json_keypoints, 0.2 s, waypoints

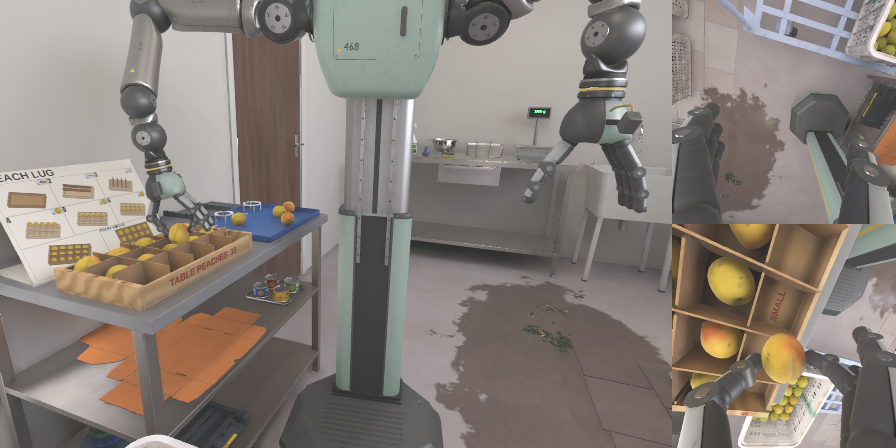R 244 -474 134, -6 18 -98, -26 95 19, 42, tips 0 -31 145, 23 78 145, 0 28 146, -23 78 145. L 431 365 304, 0 0 -100, 0 -100 0, 126, tips 0 76 145, 23 -74 147, 0 -74 147, -23 -74 147. Base. Camera 1098 89 421, -95 -17 -27, -18 98 2
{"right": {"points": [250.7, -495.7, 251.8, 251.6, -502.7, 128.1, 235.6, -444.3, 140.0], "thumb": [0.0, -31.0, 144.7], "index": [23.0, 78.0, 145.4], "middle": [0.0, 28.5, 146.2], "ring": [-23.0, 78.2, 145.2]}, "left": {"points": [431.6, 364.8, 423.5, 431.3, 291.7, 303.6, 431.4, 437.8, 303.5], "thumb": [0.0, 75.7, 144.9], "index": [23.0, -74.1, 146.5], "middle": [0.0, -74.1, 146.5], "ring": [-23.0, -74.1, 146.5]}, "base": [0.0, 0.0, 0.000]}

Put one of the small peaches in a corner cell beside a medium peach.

{"right": {"points": [306.7, -503.6, 250.8, 305.6, -503.6, 128.5, 288.1, -461.1, 137.6], "thumb": [0.0, -18.0, 141.7], "index": [23.0, 77.9, 145.5], "middle": [0.0, 9.9, 141.1], "ring": [-23.0, 78.0, 145.3]}, "left": {"points": [431.4, 364.8, 423.6, 431.3, 291.6, 303.7, 431.3, 437.7, 303.5]}, "base": [0.1, 0.0, 0.000]}
